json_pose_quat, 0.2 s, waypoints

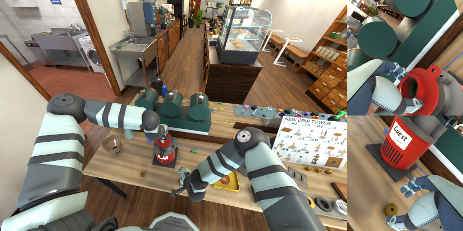R 351 15 850, -4 21 -98, 98 21 0, 49, tips 12 8 104, 20 70 105, 5 70 105, -8 34 55. L 490 131 1024, -1 1 -100, -100 -2 1, 44, tips 13 -11 104, 20 -68 105, 5 -68 105, -9 -36 47. Base. Head 10 45. Camera 136 15 1564, 69 12 -71, 17 -98 0
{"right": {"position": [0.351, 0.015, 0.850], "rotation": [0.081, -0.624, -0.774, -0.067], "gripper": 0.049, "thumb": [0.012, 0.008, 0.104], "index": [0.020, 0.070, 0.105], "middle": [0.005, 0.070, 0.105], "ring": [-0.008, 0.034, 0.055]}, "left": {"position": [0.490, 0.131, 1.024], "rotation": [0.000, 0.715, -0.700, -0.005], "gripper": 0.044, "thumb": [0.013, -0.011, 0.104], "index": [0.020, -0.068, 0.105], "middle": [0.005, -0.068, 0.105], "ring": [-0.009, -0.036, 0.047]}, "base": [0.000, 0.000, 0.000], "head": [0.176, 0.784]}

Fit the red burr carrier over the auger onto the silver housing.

{"right": {"index": [0.020, 0.071, 0.105]}, "left": {"position": [0.491, 0.131, 1.021], "gripper": 0.030, "thumb": [0.015, -0.040, 0.098], "index": [0.019, -0.053, 0.103], "middle": [0.005, -0.053, 0.101]}}
